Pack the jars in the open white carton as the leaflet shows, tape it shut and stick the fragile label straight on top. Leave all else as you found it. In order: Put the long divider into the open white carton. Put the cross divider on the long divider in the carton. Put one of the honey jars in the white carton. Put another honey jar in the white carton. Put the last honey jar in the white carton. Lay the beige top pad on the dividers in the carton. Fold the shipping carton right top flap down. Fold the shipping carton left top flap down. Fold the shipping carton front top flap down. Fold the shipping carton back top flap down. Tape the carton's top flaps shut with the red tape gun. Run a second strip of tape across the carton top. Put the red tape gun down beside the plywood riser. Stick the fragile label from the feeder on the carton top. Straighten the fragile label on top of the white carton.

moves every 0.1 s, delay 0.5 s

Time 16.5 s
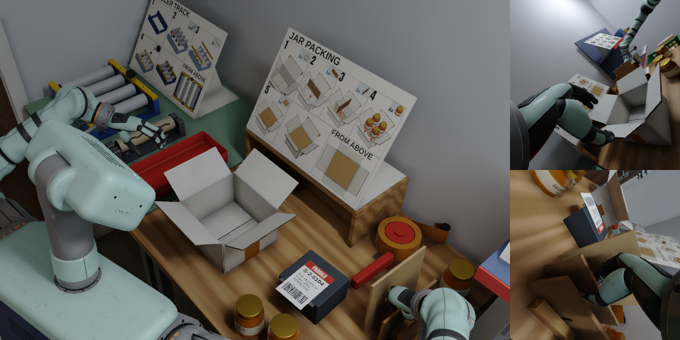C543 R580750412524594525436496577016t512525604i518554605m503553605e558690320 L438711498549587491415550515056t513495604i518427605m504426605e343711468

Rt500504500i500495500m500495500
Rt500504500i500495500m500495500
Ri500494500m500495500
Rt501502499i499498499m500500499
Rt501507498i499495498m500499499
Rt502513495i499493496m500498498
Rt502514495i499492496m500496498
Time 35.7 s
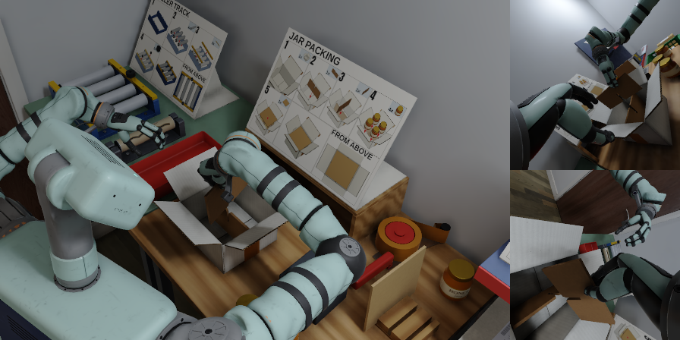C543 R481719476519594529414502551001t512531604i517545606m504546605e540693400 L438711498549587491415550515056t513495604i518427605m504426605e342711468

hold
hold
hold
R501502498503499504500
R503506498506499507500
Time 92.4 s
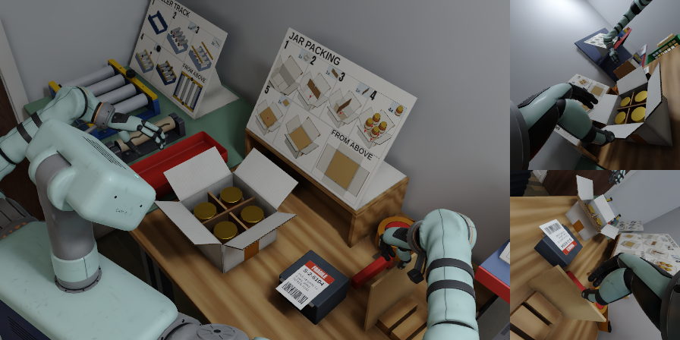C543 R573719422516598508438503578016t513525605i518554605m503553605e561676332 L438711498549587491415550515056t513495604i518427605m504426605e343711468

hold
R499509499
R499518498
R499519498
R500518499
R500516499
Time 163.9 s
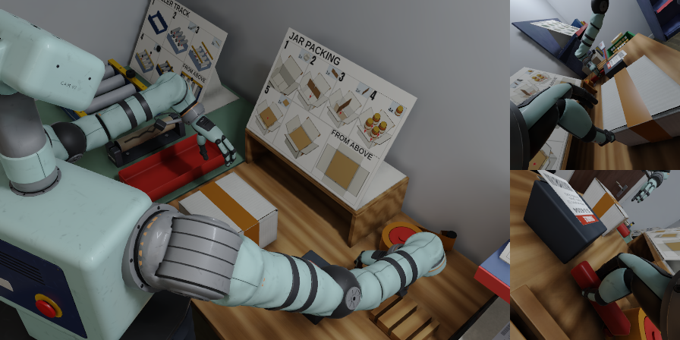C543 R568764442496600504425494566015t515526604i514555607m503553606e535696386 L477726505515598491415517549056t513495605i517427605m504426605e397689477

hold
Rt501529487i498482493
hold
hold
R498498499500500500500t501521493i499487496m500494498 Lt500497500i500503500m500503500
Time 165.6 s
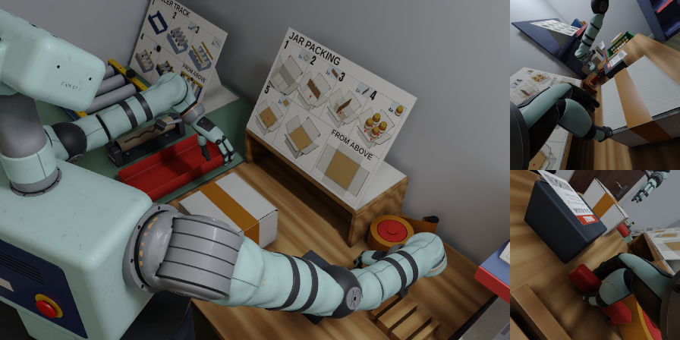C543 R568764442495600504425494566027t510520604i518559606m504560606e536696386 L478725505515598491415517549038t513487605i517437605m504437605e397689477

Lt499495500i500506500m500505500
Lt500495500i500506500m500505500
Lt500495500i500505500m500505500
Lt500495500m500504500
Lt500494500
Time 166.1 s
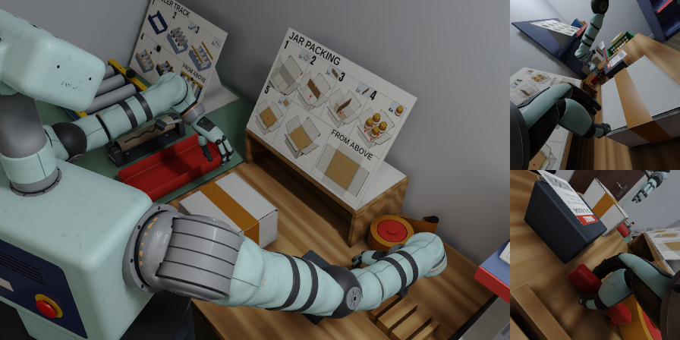C543 R568764442495600504425494566037t512515604i518564605m504564605e536696386 L478725505515598491415517549024t513481605i518445605m504444605e397689477

Lt500494500
Lt501493498i499504498m500503499
Lt500498500i499500500m500501500
Li500499500
R498496500
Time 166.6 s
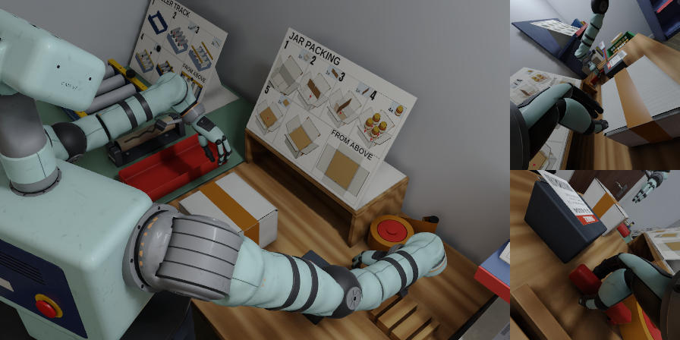C543 R568764442495600504425494566036t513515604i518564605m504563605e536696386 L478725505515598491415517549009t513473605i518452606m504452605e397689477

R498491499 Lm500499500
R499484498
R498475498500500499500
R492469495500499498500
R478469488500496495500
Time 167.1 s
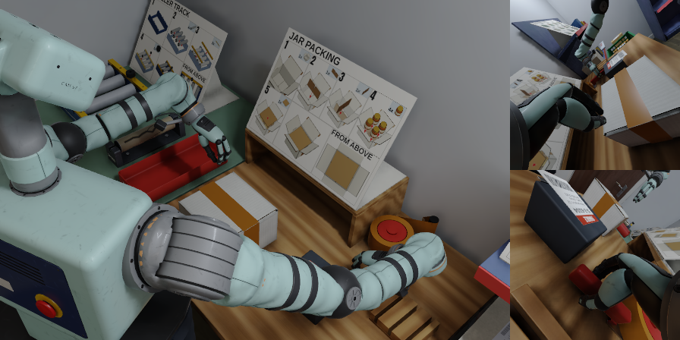C543 R568764442495600504425494566036t513515604i518564605m504563605e535696386 L478725505515598491415517549004t513469605i517453605m504453605e397689477

R466472482500493491500
R461476480501492489500
R462481482501492489500
R468487485500491489500
R474493488500490488500
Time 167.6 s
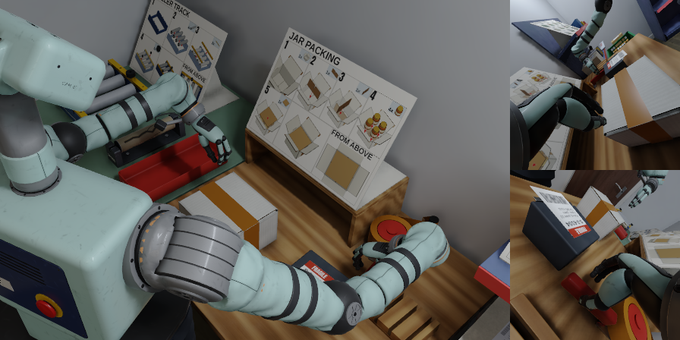C543 R566752441499600503424497565036t513515604i518564605m504563605e534701373 L478726505515598491415517549005t513469605i518452605m504452605e397689477

R477497490500490486500
R479498490500490486500e487507487
R480499490500489486500
R480500490500489485500
R480500490500490485500
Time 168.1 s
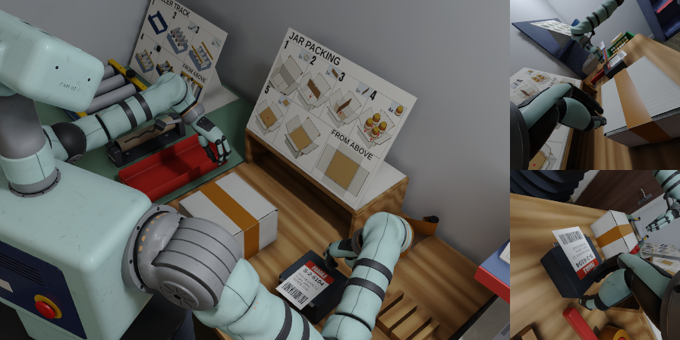C543 R548742431521598505417515553036t513515604i518564605m504563605e528706354 L477725505515598491415517549005t513469605i518452605m504452605e397689477

R480499490500490486500
R481499490500490485500
R481500490500490485500e484506487
R481500490500490485500e483505487
R481500490500490485500e485502486
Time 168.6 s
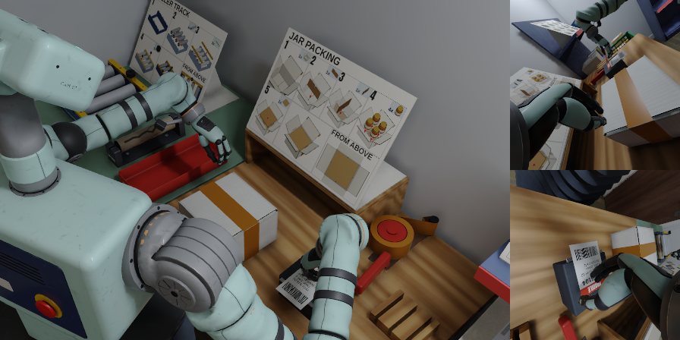C543 R538742426546588512416540536036t513515604i518564605m504563605e521710346 L478725505515598491415517549005t513469605i518452605m504452605e397689477

R481500490500490485500e487500485
R481500490501490485500e489499484
R481501490501490485500
R482501490500490486500
R484502491500490485500
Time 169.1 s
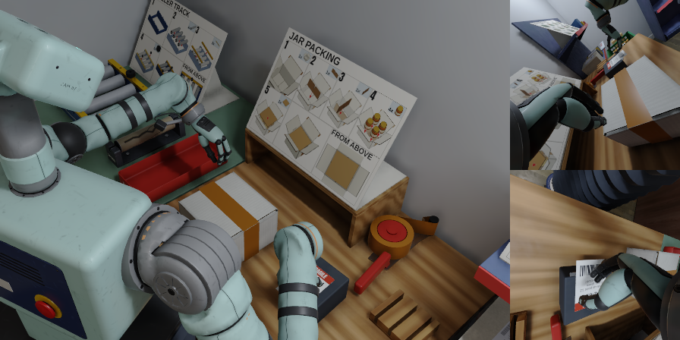C543 R528742421566571524425563520036t513515604i518564605m504563605e512712338 L478725505515598491415517549005t513469605i518452605m504452605e397689477

R486504491500490485500
R487505492500489485500
R489506493500489485500
R491508494501490485500
R492509494501490485500
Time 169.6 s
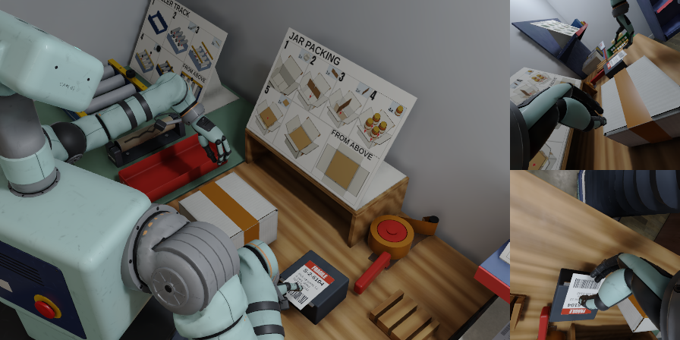C543 R519742416578550538443582508036t513515604i518564605m504563605e508710330 L478725505515598491415517549005t513469605i518452605m504452605e397689477

R492509494500490485500
R492509494500490485500
R492508494500490485500
R493507495500491487500
R496504497501494492500
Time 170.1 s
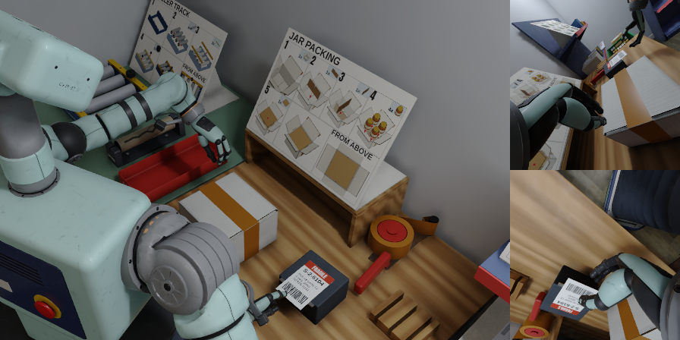C543 R513746413580526554469595500036t513515604i518564605m504563605e510706325 L478725505515598491415517549005t513469605i518452605m504452605e397689477

hold
hold
R500499500
R507500505t500505500i500495500m500495500
R513502510
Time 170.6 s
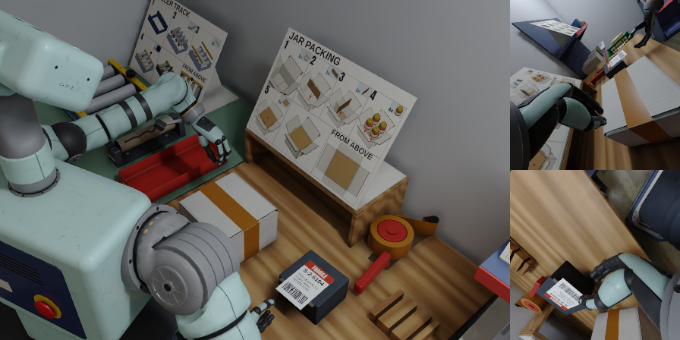C543 R509750411573506568496600496036t513515604i518564605m504563605e512705325 L478726505515598491415517549005t513469605i518452605m504452605e397689477

R515502512i500495500m500495500
R514502512499499500500t500504500i500495500m500495500
R512501511t500504500i500495500
R510499509t500504500
R508498508
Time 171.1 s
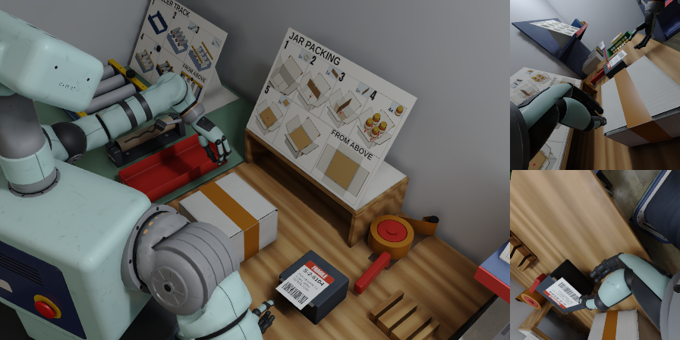C543 R512751413572504569497600497032t513517604i518562605m504561605e514705327 L477725505515598491415517549005t513469605i518452605m504452605e397689477

R507499507t501511497i500493498m500496498
R504499504t500502500i500499500m500499500
Rt501509498i500494499m500496499
Rt499496501i500503501m499502501
hold
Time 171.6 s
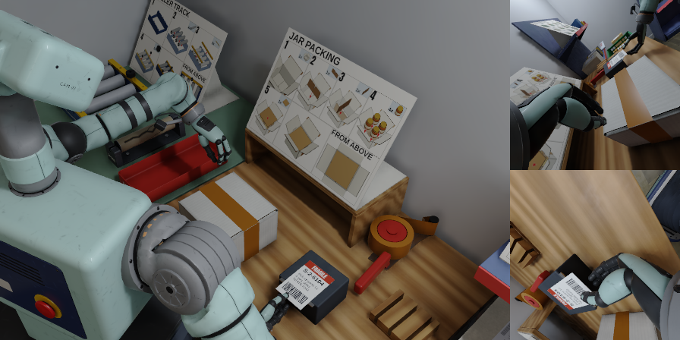C543 R519752419572505569497600496020t513523604i518555605m504555605e518705331 L478725505515598491415517549005t513469605i518452605m504452605e397689477

hold
Rm500501500
R499499500i500501500
hold
hold
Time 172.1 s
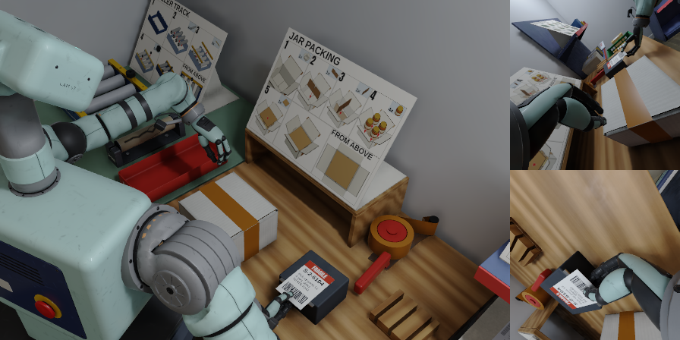C543 R521752421572505569497600496011t513528604i518551605m504553605e519705332 L478725505515598491415517549005t513469605i518452605m504452605e397689477

hold
Rt500504500i500496500m500495500
hold
Rt500504500i500495500m500495500
Rt500504500i500495500m500495500
Rt500504500i500495500m500495500
Ri500495500m500495500
Rt500504500i500495500m500495500
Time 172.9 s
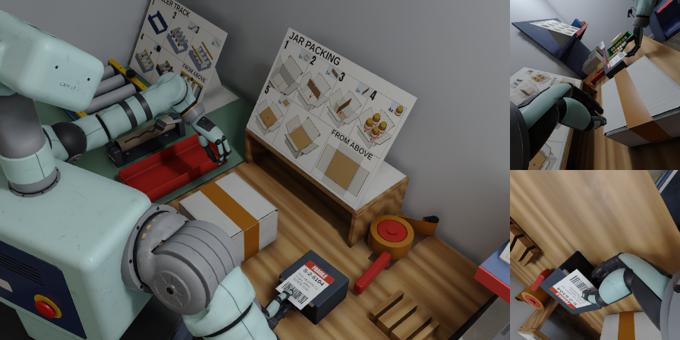C543 R520753421572505569497600496014t513526604i518553605m503553605e519706332 L478725505515598491415517549005t513469605i518452605m504452605e397689477

Rt500504500i500495500m500496500
Rt500504500
Rt500502499i500497499m500499499
Rt501507497i499495497m500497498
Rt501512495i499492496m501496497
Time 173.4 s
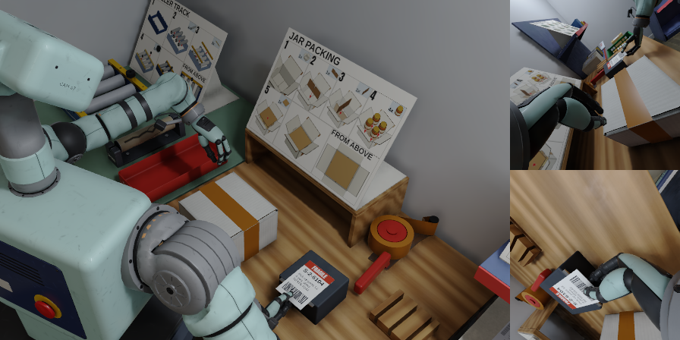C543 R520753421572505569497600496002t513531604i518546606m503545605e519706332 L478725505515598491415517549005t513469605i518452605m504452605e397689477

Rt501513495e512496508
R498499499m501496498e529489522
Ri499492497m500496498e537485533
Re536483538
R498498500500500501500e532482541
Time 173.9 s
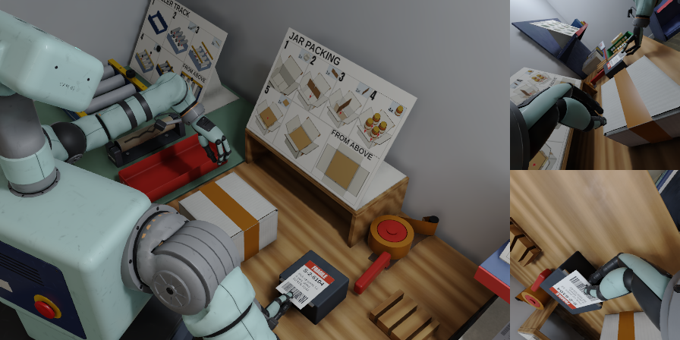C543 R521753421572505569497600496000t513533604i518542605m503543605e519706332 L478725505515598491415517549005t513469605i518452605m504452605e397689477

R498498500e527482543
R498498500500500500500e522482545
Re518482547
Re513482549
R498499500e508482551
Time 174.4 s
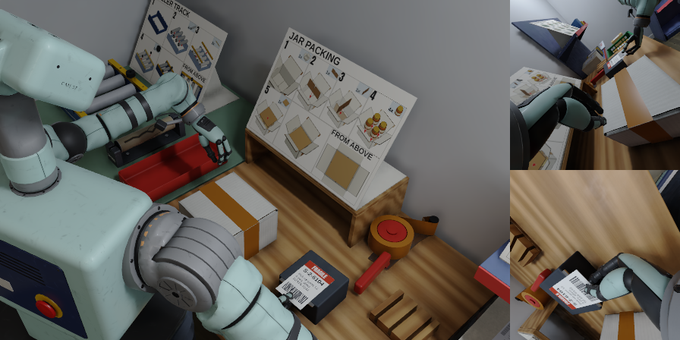C543 R520753421572505569496600496000t513534604i517542605m504543605e536698349 L478726505515598491415517549005t513469605i518452605m504452605e397689477

Re503482552
R498497499e499484546
R497492498e499490525
R496487497501500499500e501495505
R494479496502501498500
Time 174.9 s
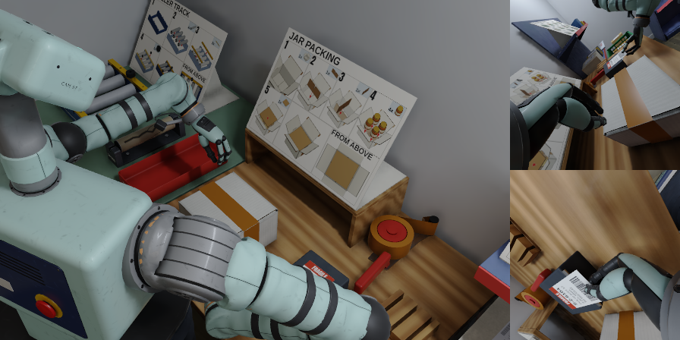C543 R520753421572505570496600497000t513534604i517542605m504543605e545688375 L478726505515598491415517549005t513469605i518452605m504452605e397689477

R493472497502502497500
R489466502502503498500
R485463509501504499500
R481468516500504500500
R479475523499503501500e488517507
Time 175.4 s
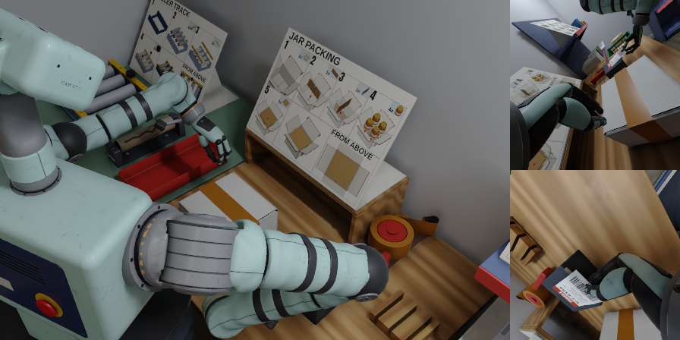C543 R520749420572504570497600497000t513534604i517542605m504543605e546683385 L478725505515598491415517549005t513469605i518452605m504452605e397689477

R476484530497501503500e484515519
R474491535496500505500e482512527
R474494537496500506500e481508531
R475494538496500506500e482501537
R475494537496500506500e482495538
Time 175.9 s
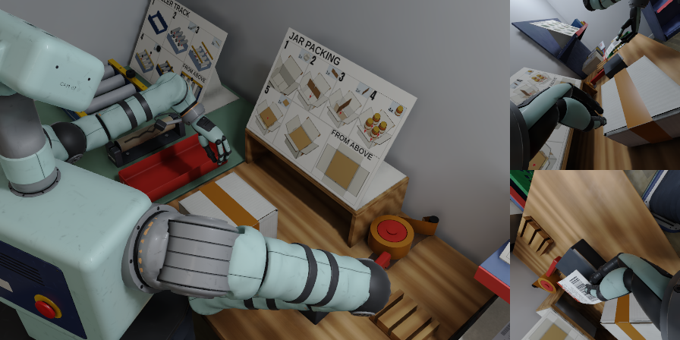C543 R513732425576503565498600498000t513534604i517542605m504543605e544688382 L478725505515598491415517549005t513469605i518452605m504452605e397689477

R475494537495499506500
R475493537495499506500
R475494536496499506500
R475494536496499506500
R475494537495500506500
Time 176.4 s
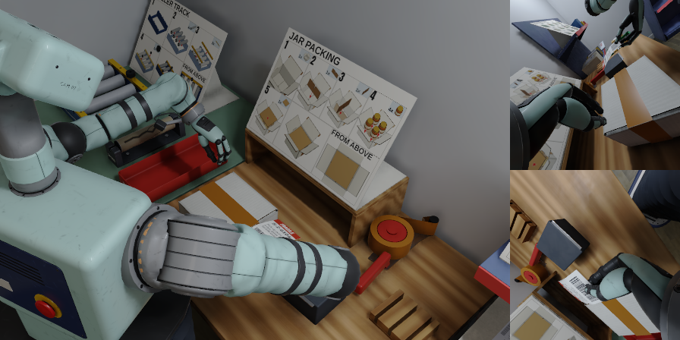C543 R499728445576516563488599490000t513534604i517542605m504543605e533691400 L478726505515598491415517549005t513469605i518452605m504452605e397689477

R475494537495500506500
R479494532496499506500
R489496517
R497498503
hold
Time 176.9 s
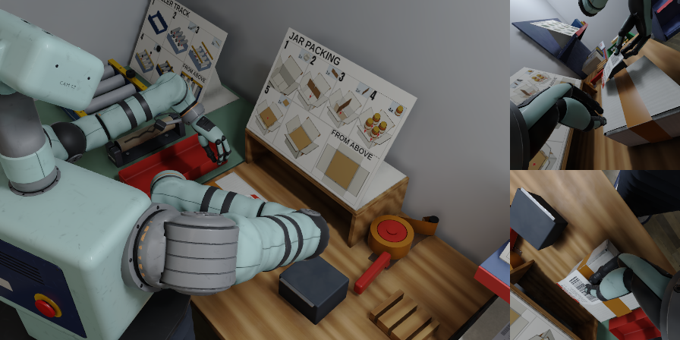C543 R486726466573530561477595481000t513534604i517542605m504543605e520688417 L477726505515598491415517549005t513469605i518452605m504452605e397689477

hold
hold
hold
R501499499
hold
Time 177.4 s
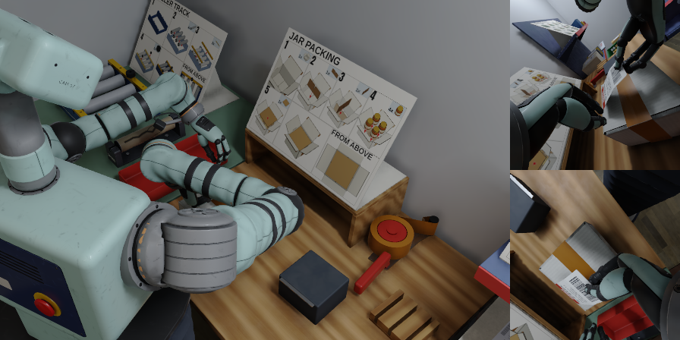C543 R478725478571538559471593476000t513534604i517542605m504543605e514686422 L477726505515598491415518549005t513469605i518452605m504452605e397689477

hold
R501504499499501501500
R501510500498502502500 L501499497
R500511499499502501500 L509503490
R499509497501501499500 L517508482
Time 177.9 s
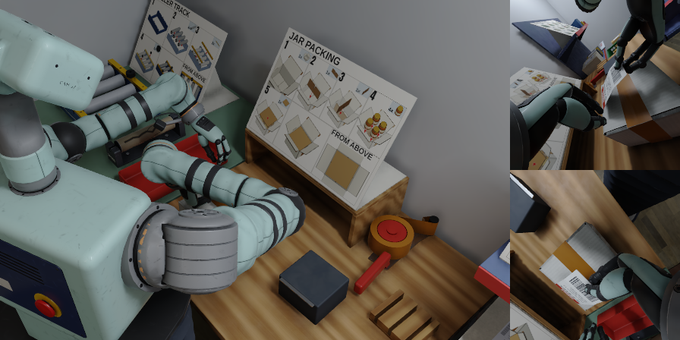C543 R479726477571537560471593476000t513534604i517542605m504543605e514686422 L477726505515598491415518549005t513469605i518452605m504452605e397689477

R498508497 L520510478
R498508497501500499500 L521509478
R498507497502500498500 L521509478
R498506497 L519510479
L515510483
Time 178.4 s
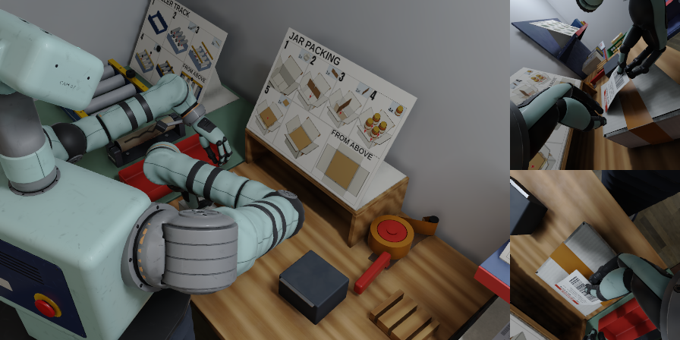C543 R479730478572539557470592475000t513534604i517542605m504543605e513687421 L480727503515598491415517549005t513469605i518452605m504452605e399690475

L510509488
R499499499 L505508493
L501508497
L499508499
L499507499
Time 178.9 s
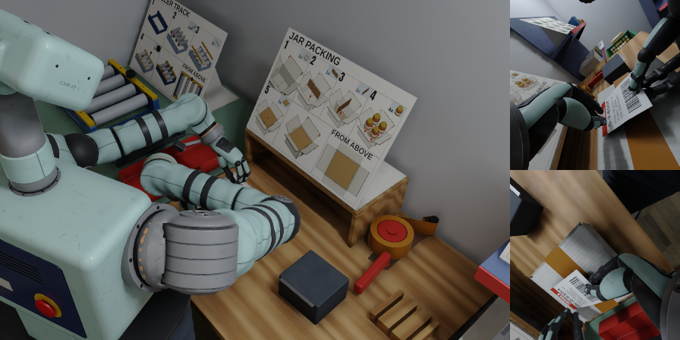C543 R478735477573536558472593477000t513534604i517542605m504543605e512689421 L491733491515598491415517549005t513469605i518452605m504452605e406692469

L499504499
hold
Lt500501500
hold
Rt501509497i500494498m500497499
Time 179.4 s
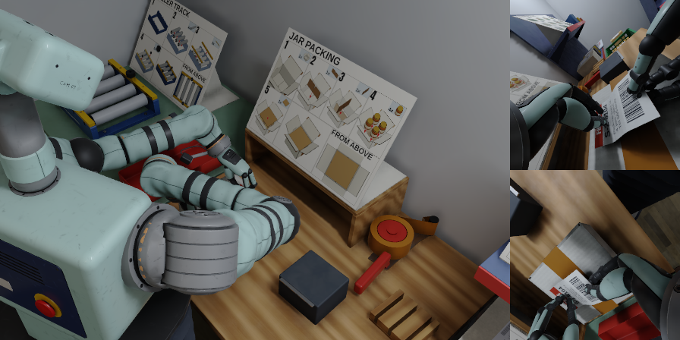C543 R478735477573536558472593477000t513534604i517542605m504543605e512689420 L494739489515598491415518549004t513469605i518452605m504452605e408693468

Rt500503499i500498499m500499500 Lt499502500
Rt500499500i500501500m500501500
Rt500499500m500501500
Rt500498500i500502500m500502500 Lt499502501
Rt500498500i500503500m500503500
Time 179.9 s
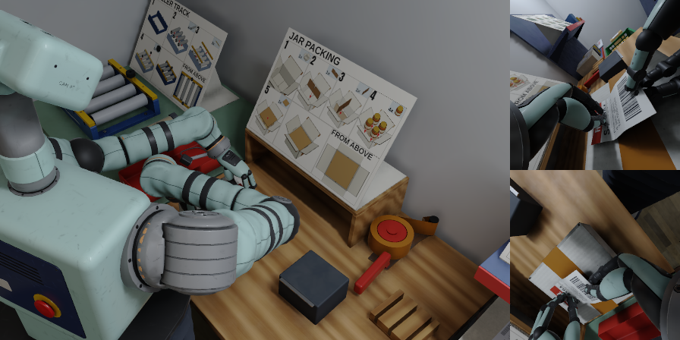C543 R478735477573536558472593477000t513534604i517542605m504543605e512689420 L493739489515598491415517549003t513468604i518452605m504452605e408693468

Rt500494500i500508500m500507500 Lt499503501
Rt500495500i500510500
Ri500509499
Ri500506499m500502500
Ri500501500
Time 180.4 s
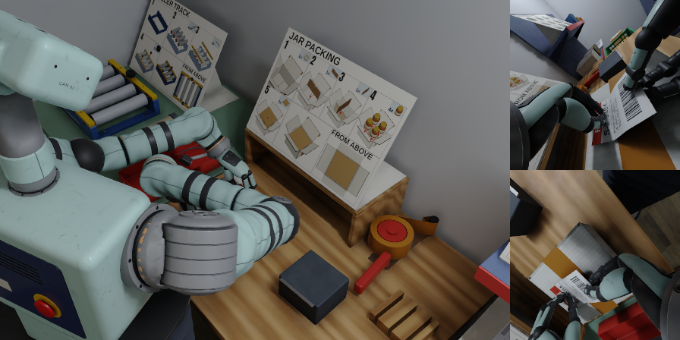C543 R478735476573536558472593477000t512532604i517544605m503545605e512689420 L493739489515598491415517549004t513468604i518452605m504452605e408693468

R498498497i500498501m500501500 Lt499503501
R495498495
R492499493
R489498490m500499499
R486497488i501498499m500498498 Lt498503501
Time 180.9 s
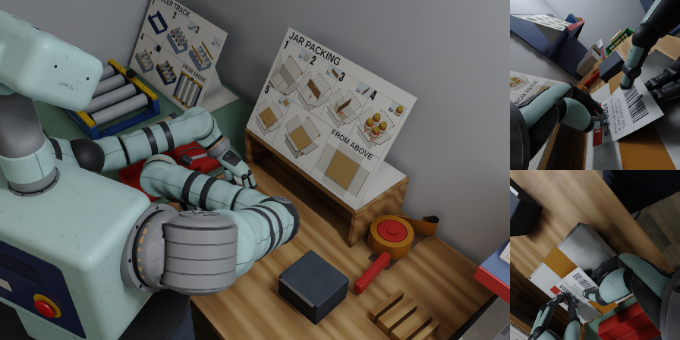C543 R478735476573536558472593477014t512527604i517555604m503552605e512689420 L493739489515598491415517549004t513468604i518452605m504452605e408693468

R486497488i501498499
Ri501498499 Lt498505501
R496498497i500498500 Lt498505501
Ri500500501
hold
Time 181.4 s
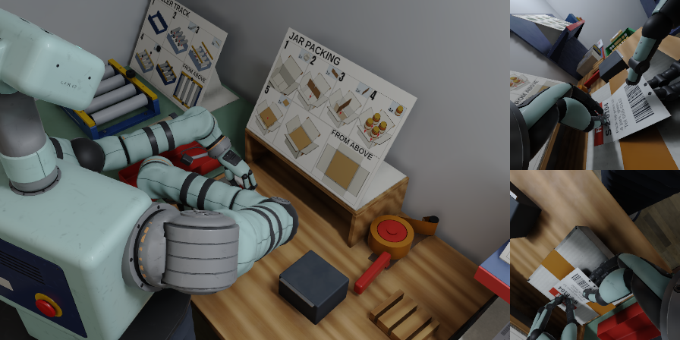C543 R475734474573536558472593478014t512527604i517553606m503554606e510691420 L494739489515598491415517549003t514468604i518452605m504452605e408693468

hold
hold
R509492485e511504491 L496501497t498505501
R517485472 L492501494
R519482468e527496488 L490501490t500506502
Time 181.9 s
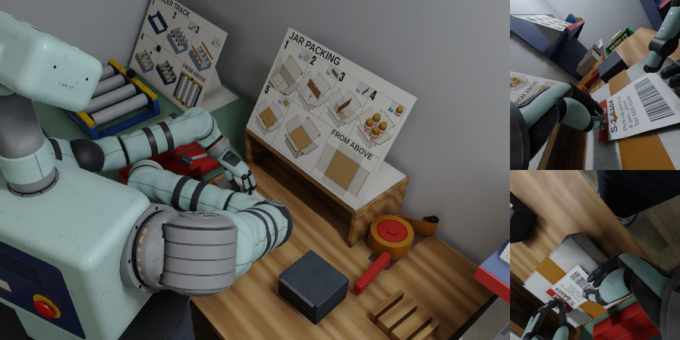C543 R472734472573536558472593477013t512527604i518552606m503552605e509691420 L494739489515598491415517549003t513468604i518452605m504452605e408693468

R519481467500500499500e530481497 L488501489
R519482467e530468504 L486501489t503506502
R519482468e528460507 L485502489e482508500
R519482469e525461505 L486502489t504506501e481505503
R518484471e521466502 L486502489t505506501e482506501
